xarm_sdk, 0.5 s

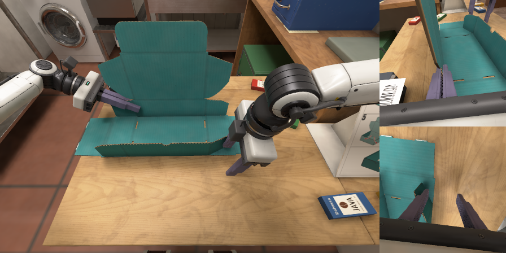R 368 -109 43, 11 14 -98, -99 1 -11, 69. L 555 180 49, -1 -87 -49, -100 -1 4, 2. Base. Head 0 52. Camera 145 0 461, 62 0 -78, 0 -100 0
right.set_servo_cartesian([368.1, -108.6, 42.5, -173.7, 8.1, -89.5])
right.set_gripper_position(461)
left.set_servo_cartesian([554.6, 179.7, 48.6, 175.4, -60.6, -85.5])
left.set_gripper_position(16)
base.move(0.0, 0.0, 0.0)
head.move(0.0, 51.7)

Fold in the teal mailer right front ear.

right.set_servo_cartesian([396.5, -64.9, 46.5, -179.9, 7.9, -90.5])
right.set_gripper_position(335)
left.set_servo_cartesian([553.8, 178.8, 48.4, 175.7, -60.7, -86.2])
left.set_gripper_position(2)
head.move(0.0, 51.6)
